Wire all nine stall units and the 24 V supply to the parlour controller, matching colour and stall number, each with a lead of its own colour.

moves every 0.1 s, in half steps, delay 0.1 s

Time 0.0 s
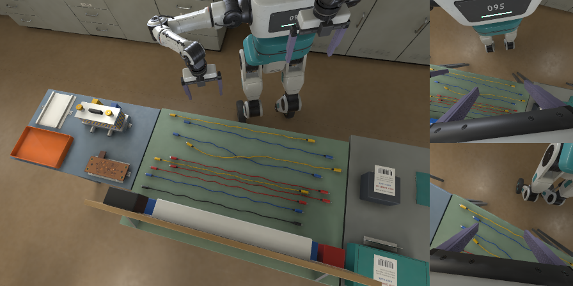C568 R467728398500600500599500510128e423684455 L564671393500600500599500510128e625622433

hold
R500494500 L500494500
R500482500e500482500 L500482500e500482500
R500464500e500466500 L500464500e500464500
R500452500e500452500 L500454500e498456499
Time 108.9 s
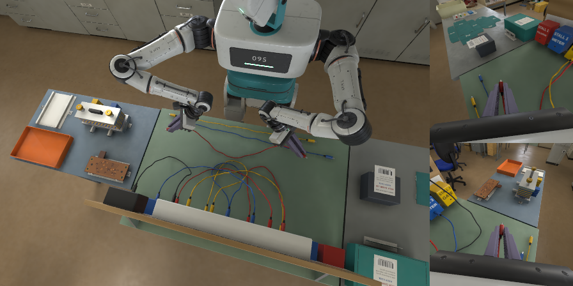C568 R425737361431572494495504600012e405658386 L568748327554571455436501423013e581657320

R508426421491486493500e509436513 L521492427498526501500e569478505
R519430420491484495500e518438501 L523494427500526500500e570478510
R541440422491482495500e525458484 L525494428500528500500e584490513
R561454426490480493500e532474469 L526496430500530500500e602506521
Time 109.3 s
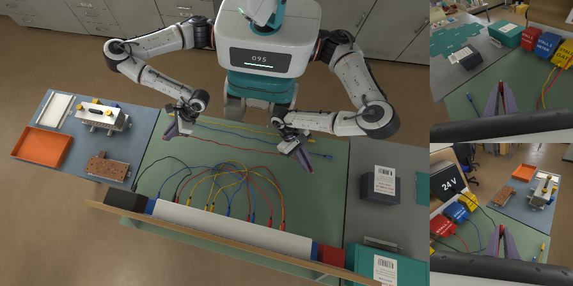C568 R427720344436575482484509598012e407645388 L573745311545571445423500437013e595651321

R577466428490478493500e536480462 L527498433500532500500e606516528
R586474431490476493500e541484460 L527500433498532501500e608520537
R591482436488476492500e541488460 L525500434498532501500e604524544
R594486441486476490500e542492462 L523502434500532500500e597528553
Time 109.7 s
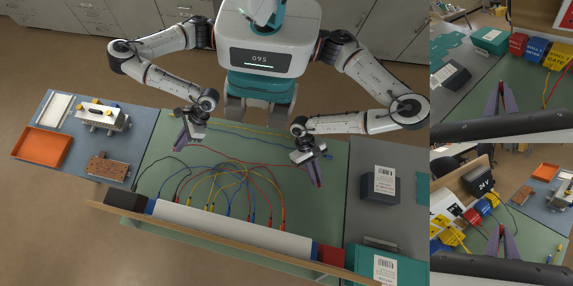C568 R443712328444576467469517593012e415640380 L579745296531571437410500457013e619654328

R597490442488474490500 L521506435500532500500e585530553
R599492443488474490500 L518508437498530499500e574536552
R601494446488474490500 L517508440498528501500e562536551
R600496447488476490500 L515510442499528502500e548532545
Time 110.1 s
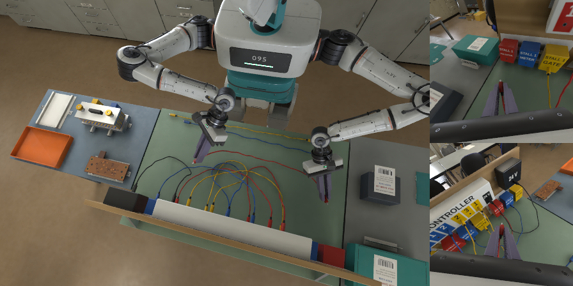C568 R468709313459575449452530582012e428639369 L584746279513571431402500481013e641662342

R600498449488476490500e539520465 L512512443500528500500e536526535
R602500450488474490500 L509516446500526500500e526524526
R602500450486474490500 L506518450499524502500
R602500450486476490500 L505518454499522502500
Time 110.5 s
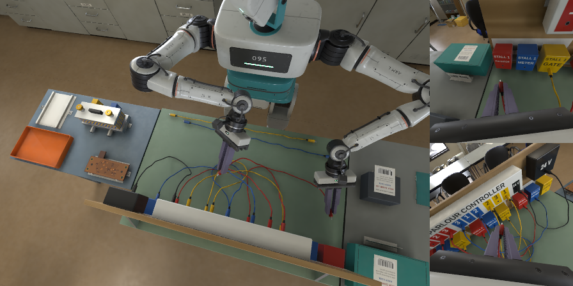C568 R488709303472573438441538571012e436642363 L587749268500571429400500500013e646666347

R602502450488476490500 L504518457500522500500
R600504447488474492500 L501520461500520500500
R599504445488474492500 L500520465500518500500
R597506444488474490500e543522481 L499518468500516500500
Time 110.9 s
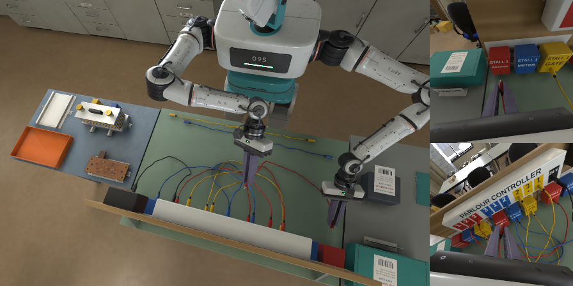C568 R514709290492567427431549553012e449648356 L588754257487571430402500518013e645667346

R596510442488474490500e540526482 L498518472500510500500
R592512439486476490500e542532483 L496518476500506500500e487512486
R587518435486476490500e542538485 L495516480e491514487
R580522431488476490500 L496514484e490508491
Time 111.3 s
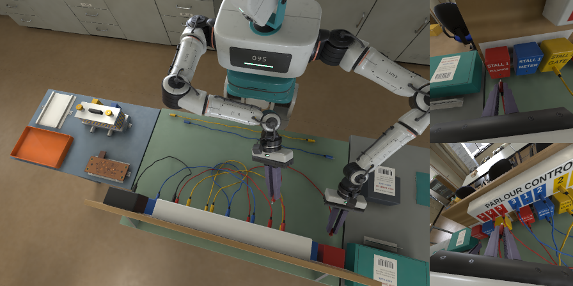C568 R532711279508562422427557537012e457652353 L587757252482571432403500525013e643668343

R564528429490478491500 L498510487498500499500e489504488
R546534432491482493500 L498508491e490504491
R524532446 L500504494
R504524464 L501502496
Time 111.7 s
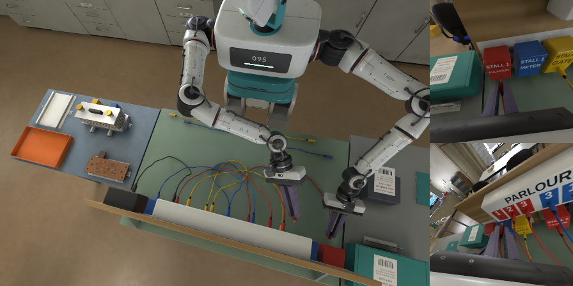C568 R548717264525555420426564521012e466662350 L587760249482570431403500525013e640670341

R497514482
R495504495
hold
hold
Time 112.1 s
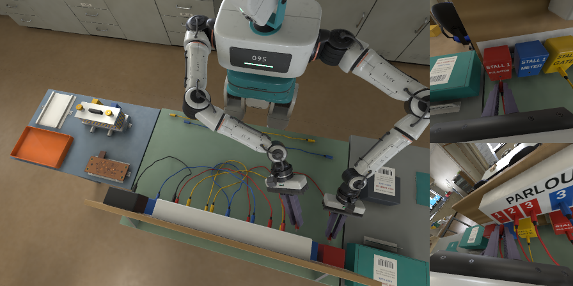C568 R548720259526554420426564520012e469665350 L587760248482570431403500525013e640670341

hold
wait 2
R499500498
hold
hold
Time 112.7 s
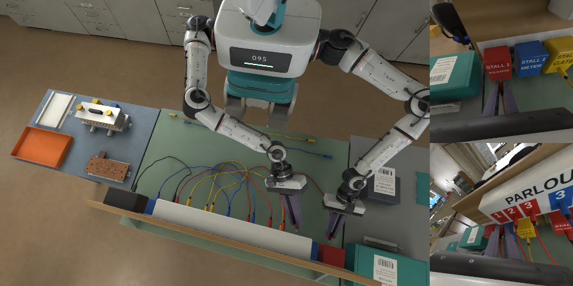C568 R548720258525554420426564520012e469665350 L587760248482570431403500525013e640670341

hold
R500502494 L496500493
R499502487 L494498484
R497500482 L493500481
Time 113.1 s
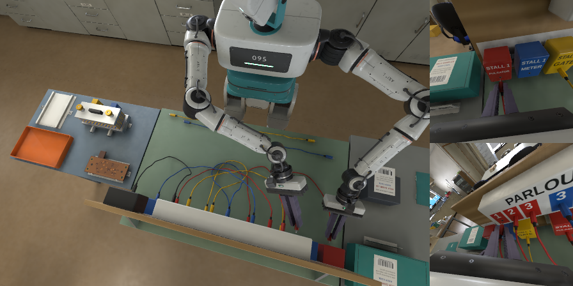C568 R548721257525554420426564520012e469665350 L586760247482570431403500525013e639670340

R496500484 L495500482
R495498482 L495498482
R491498479498500499500 L494494477
R489498472 L492494471
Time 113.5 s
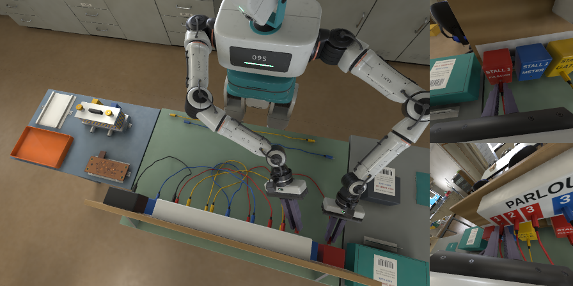C568 R548721255526555421426564520012e470666350 L585760245483571432403500525013e636669337

R487496465 L490494468
L492494469e491508493
R487496471 Le498508499
hold
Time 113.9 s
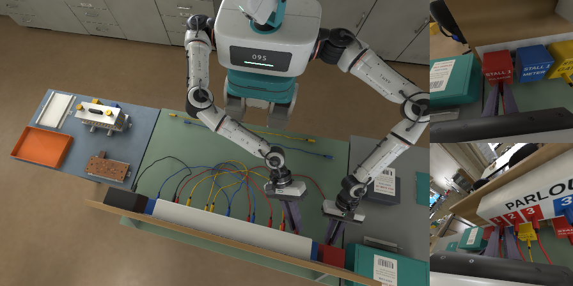C568 R547721254527556421426564520012e471666350 L585760243483572433403500525013e634669336

hold
R487496467
R484496462
hold
R486494469
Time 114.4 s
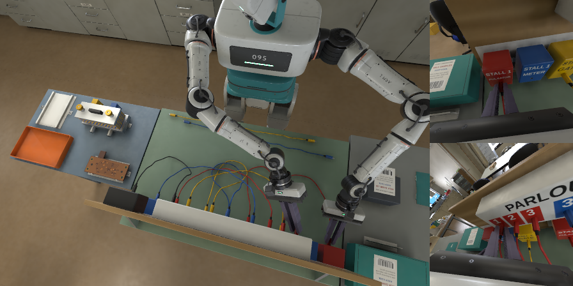C568 R547721253527556422426564520012e471666350 L585760243483572433403500525013e635669336

hold
hold
R494498486 L496496491
R500500500 L499500502
R501500504 L501500504
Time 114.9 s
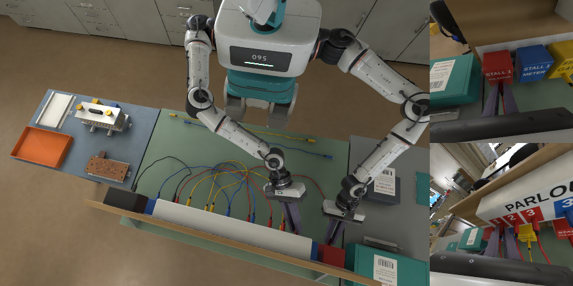C568 R547721253526555421426564520012e470666350 L585760243483571432403500525013e636670337

hold
hold
R499498502500500500510 L499500504500500500510
R499498502500500500508 L499500504500500500508
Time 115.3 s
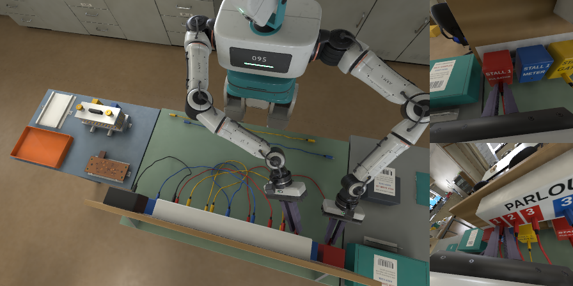C568 R547721253526554420426565519012e470667350 L585760243482570431403500525013e636670338

hold
hold
hold
R499500502
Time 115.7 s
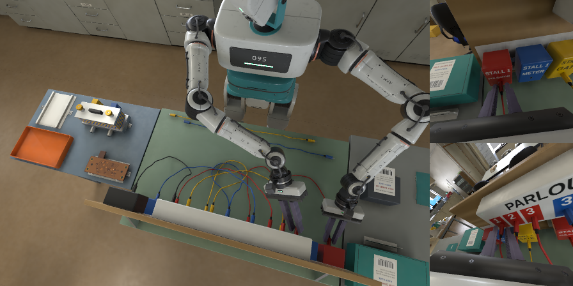C568 R547721254526554420426565519020e470667350 L585760244482570431403500525021e637671338

R499500504 L502498501
R501490519 L504494509
R499476539502502501500 L505488518
R484468564505508504500e465458505 L506480529
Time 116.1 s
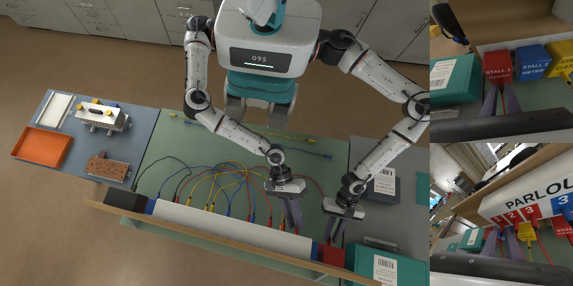C568 R547719257526554420426564520020e469666350 L586760245482570431403500525021e638670339

R465464579507514504500e463448506 L508476538500496500500
R445470582509522505500 L508476544502488501500
R429476580512526508507 L508476544502482501507
R420482575512526508500 L508478546500478500500
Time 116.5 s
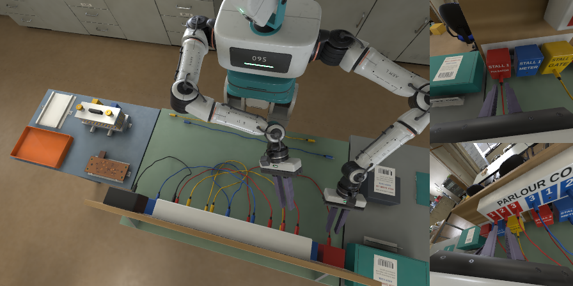C568 R538712274514559420428561532020e461656351 L587754254486571431402500519021e643669344

R415488572512526508500 L509480548500474500500
R408492567514528508500e462466516 L509482548500472500500
R405494564515528506500e462468518 L507486550500474500500
R404496560513528506500e462474518 L506488552500474500500
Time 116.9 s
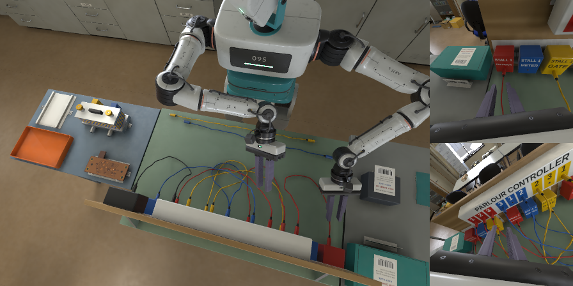C568 R519709290495566425433553551027e452649355 L589750265500570429400500499028e646669348

R402498559512528508500 L506488552500472500500
R400500559514528508500 L504492551501472498500
R399500556514528508500 L504496553502472499500
R399502554514528508500 L504496553502472501500
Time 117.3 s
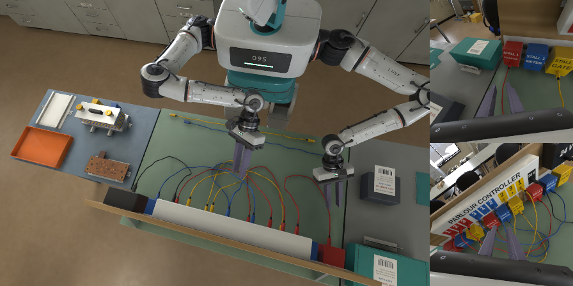C568 R497708303478572434443545568027e442644359 L590748277515570431402500478028e645669347

R401504557514528508500 L504498553500474500500
R402508559512528508500e459490528 L504500553501474498500
R402510559512528508500 L504502553501472498500
R403512562514528508500 L502504552500472500500
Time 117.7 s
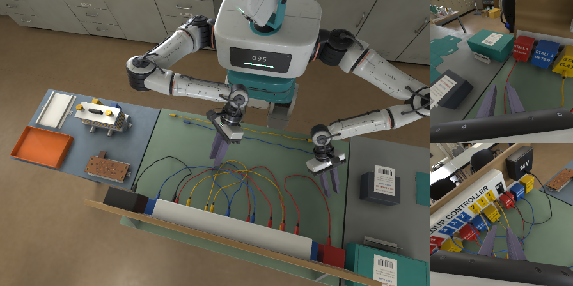C568 R475710315461576447456535582027e431642365 L591747289529571435409500459028e642671342

R405516562514528508500e462490533 L502506552500472500500e465510469
R411524566512528508500e467482534 L502508552501472498500
R416530570512528508500e472480534 L501510554501474498500
R423538572512528508500e480486526 L501512554502474501500
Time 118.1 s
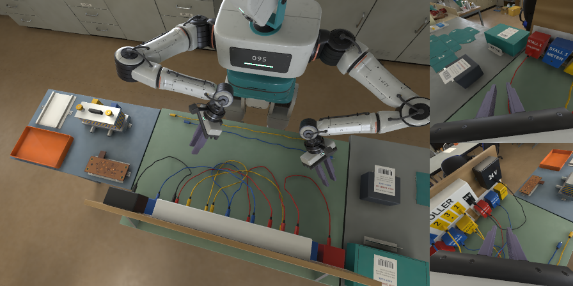C568 R455714330448577464473525593027e422640373 L592749301542570443420500440028e634674336

R433546575512528508500e481506515 L502512552502472501500
R452560574513526506500e488528497 L502512551500472500500e465520478
R471574573513526506500e502542478 L505514549500474500500e464508479
R490582570512526508500 L505516547500474500500e466506482
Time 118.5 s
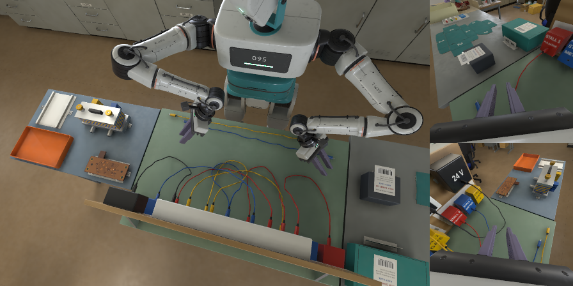C568 R442726346439577483491515598027e417641377 L592751312553571453434499425028e627679332

R504584568512526508500 L507518548501472498500e469510483
R507582569513526506500 L507520548502472499500e475510487
R506580573513526506500 L508522546502474501500e480506490
R503578576511524505500 L510524544500474500500e479508492
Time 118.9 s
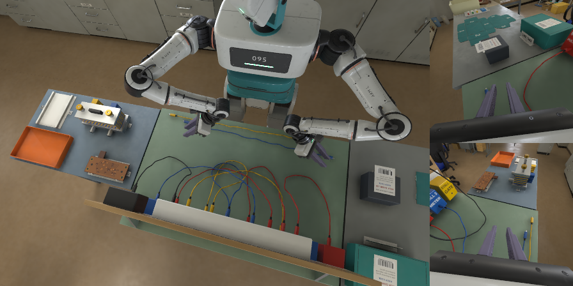C568 R442744362433574503511506599027e422654368 L593755323562571465450500413028e620681328

R500574579509522505500 L511528543500474500500e479506492
R499564577508516502500 L512528537500476500500e485502494
R497552570504508501500 L513526529500478500500e489498495
R497538555 L511522520502484501500e493496496
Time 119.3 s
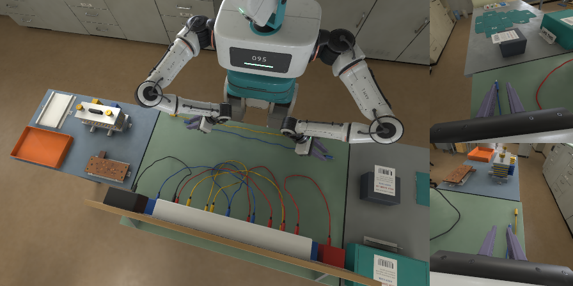C568 R442761381431571518525500597027e425672364 L596762333568570478470500405028e615682326

R498524537 L507516512502490501500e495496496
R499510518 L502508507500494500500e499498498
Le498500499
L500500500
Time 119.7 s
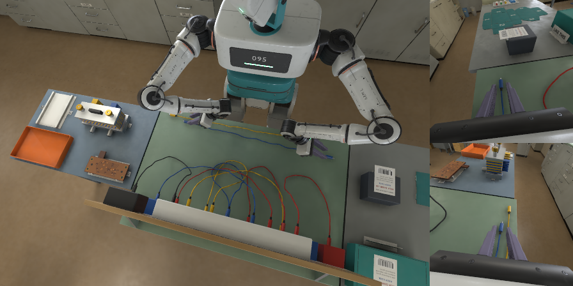C568 R441764386432571517525501597027e425676365 L597764334569570482475500403028e614682326

hold
R498502499502502501496 L502502499
R487510502500504500500 L515510498500504500500
R476520506500506500500 L526518495500506500500
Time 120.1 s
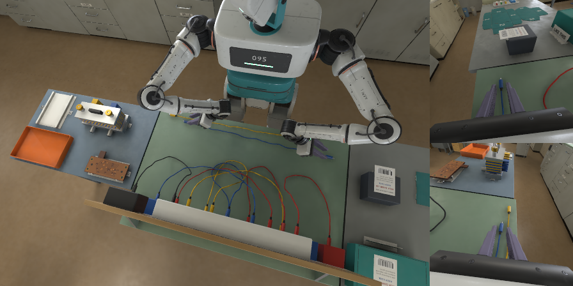C568 R440765386432571519527500596027e424676365 L599765334568570481474500404028e615682326

R474528505500506500500 L528526496500506500500
R479530502500506500500 L524530496500506500500
R487526502 L515528498
R494522500 L506522500
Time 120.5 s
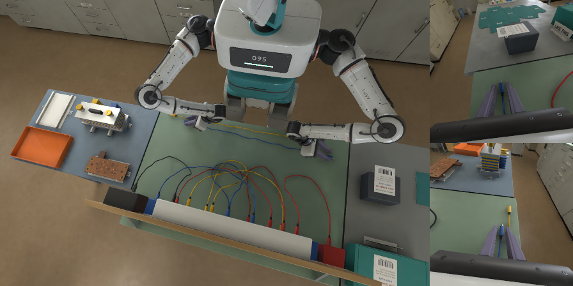C568 R436771387433570522531500595023e422677368 L604771333568570479470500405028e618683328

R498512499 L502512501
hold
hold
R500500500500500500476 L498502499501500502472
hold
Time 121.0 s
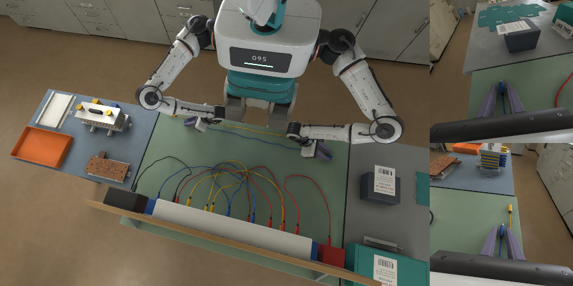C568 R435773387432570522531500595023e422679368 L604773333568570478470500405028e618684328

hold
L501500502
hold
hold
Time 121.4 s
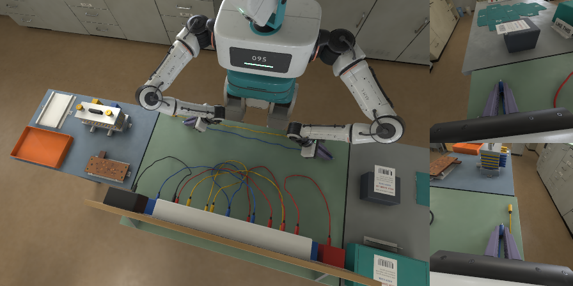C568 R435773387432570522531500595013e422679368 L604773333567571479470500405013e619684328

hold
hold
R501488482 L494490490
R503472459 L487476480500504500500
R504454435500494500500 L478462467500514500500
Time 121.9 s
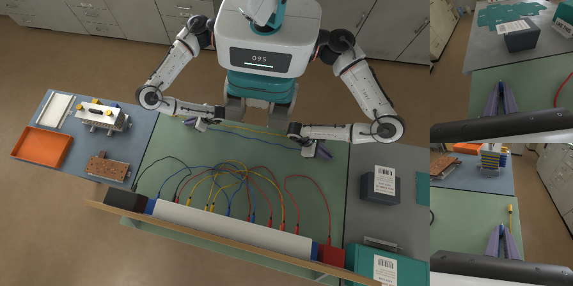C568 R435772386432570522531500595013e422678368 L604772332567571479470500405013e619683328

R504440420500484500500 L475450457498524499500
R504430414500476500500 L472446452498530499500
R503426416500470500500 L472446452501532498500e496450491
R503422418500466500500e509428498 L471446450501534498500
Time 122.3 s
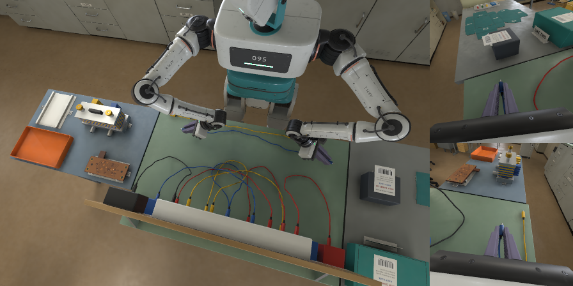C568 R436759369431571515520500598013e423667366 L598762324563571468455500411013e618676327

R500418421499464502500 L471446450500534500500
R496416426498466501500 L472448451500534500500
R494414432498466499500 L473448449500534500500
R495410436500466500500 L472448446500532500500
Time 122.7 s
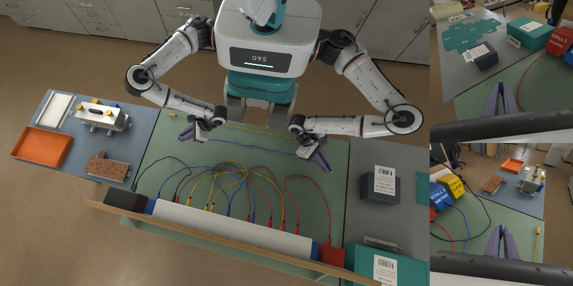C568 R436741351429571496494500600013e423651368 L592750313553571453433501426013e619665327

R501410438499466502500 L474450447500532500500
R519416433499466502500 L474452445498534501500
R537426427499466502500e518452511 L472454444498534501500
R555440424500466500500e530462496 L471458440500534500500e541486530
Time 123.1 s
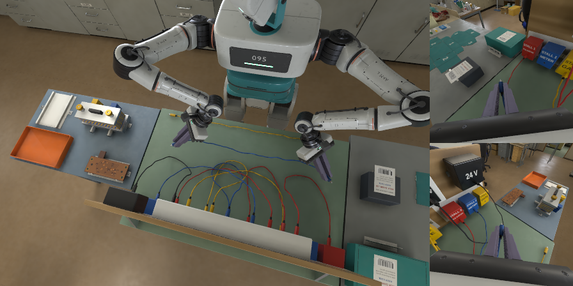C568 R437721337433571477468500595013e420638375 L586738300539571441416500445013e626656331

R569454424500466500500e538474484 L471462435500534500500e547508532
R581470427500466500500 L471472434500534500500e542516527
R589480430498464499500 L470484429500536500500
R593488431498464499500 L468500429499536502500
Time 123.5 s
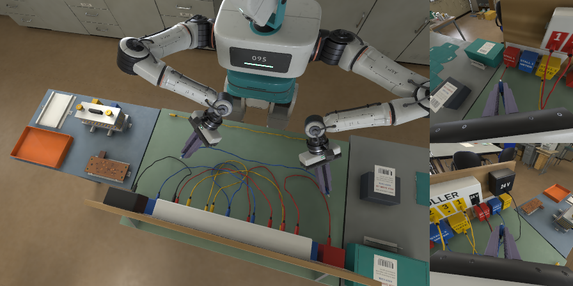C568 R452710320441571461445499583012e429631372 L579730286523571433405501468013e634655337

R593494435498464499500 L470514429498536501500
R595500436500464500500 L473530434498536499500
R596504434500464500500 L475544441500534500500
R591506430499464498500e544512477 L476556447501534502500e506534502
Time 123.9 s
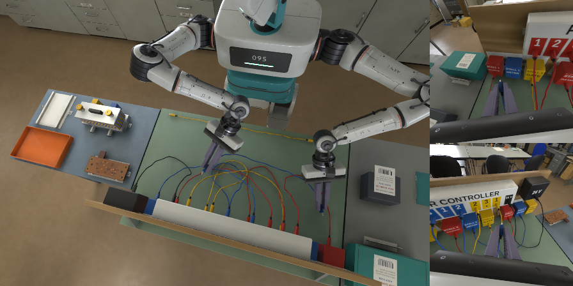C568 R473709305453570446424499565012e440632365 L573732271504571429400501495013e637657339

R587512427499464498500e539514480 L478562454501534502500
R583518422498464499500 L480566461500530500500
R573524419498466499500 L481570465500522500500
R552534419499470498500 L483570472500512500500
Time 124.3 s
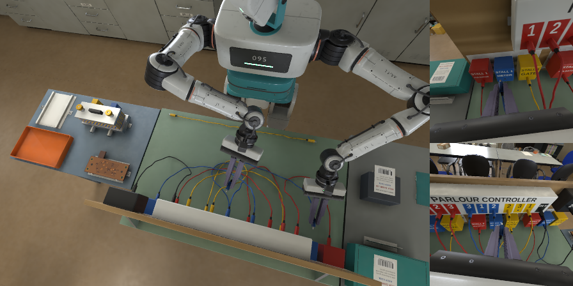C568 R493711289469570436409499542012e450636359 L568745260486571431402500520013e636663338

R532540424499476498500 L485564481500506500500
R513536441500486500500 L489548488
R500526463500494500500 L493532494
R495514482 L496516499
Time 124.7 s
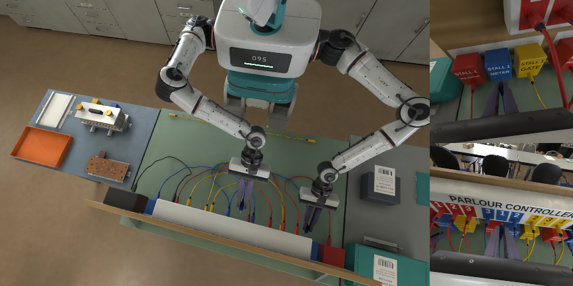C568 R502719273481571432403499526012e454645355 L565758254482571432403501526013e631670333

hold
L502500501
hold
hold
